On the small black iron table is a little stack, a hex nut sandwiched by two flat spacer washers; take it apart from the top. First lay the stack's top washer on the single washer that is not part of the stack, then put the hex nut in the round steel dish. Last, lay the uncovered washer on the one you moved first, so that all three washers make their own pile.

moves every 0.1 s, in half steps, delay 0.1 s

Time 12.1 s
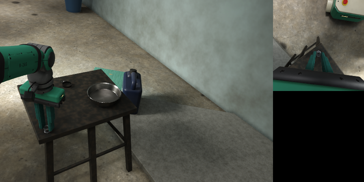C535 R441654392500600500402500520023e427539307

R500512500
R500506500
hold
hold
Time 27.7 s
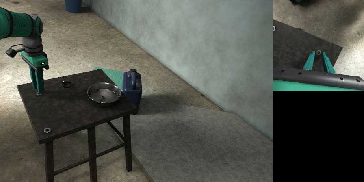C535 R416652444500600499427501569032e413537357

R500522500
R500518500
R500510500
R498506501
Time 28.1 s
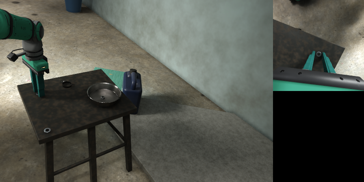C535 R416656444500600499427501569032e411537360

hold
hold
R500502500500500500489
hold
hold
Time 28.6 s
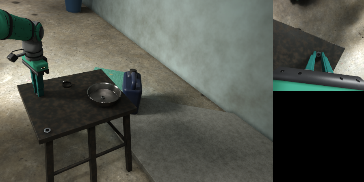C535 R416657444500600500427500569023e411537360

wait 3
R500490500
R501476497
R508458488e519510459
R515450469e525514437
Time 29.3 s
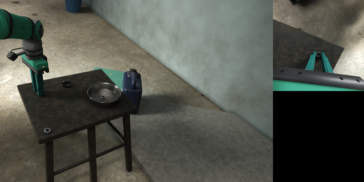C535 R416654444500600500427500569023e412537359

R528458444
R539474420500500500500
R544488406
R545496404
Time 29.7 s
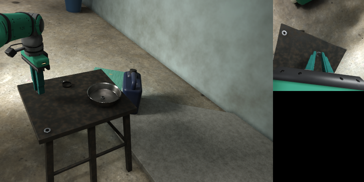C535 R421646433500600500427500569023e417541342

R545500404
R548500405
R547500403
R545502404
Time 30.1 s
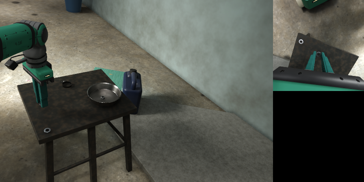C535 R431645413500600501427500569023e418544321

R539506415
R533510431
R520514456
R511516480
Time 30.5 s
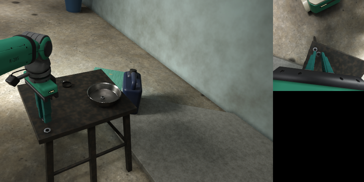C535 R440647395500600501427500569023e418545305

R504512494
hold
hold
hold
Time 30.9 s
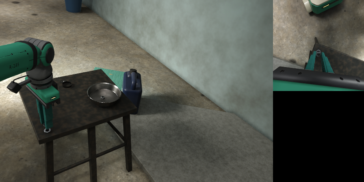C535 R441649392500600500427500569023e418545304

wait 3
R499516498
R498530496
R497530499
R500520500
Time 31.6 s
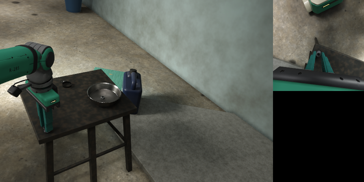C535 R441653392500600500427500569023e417545305

R500512500
R500506500
R501502502
hold
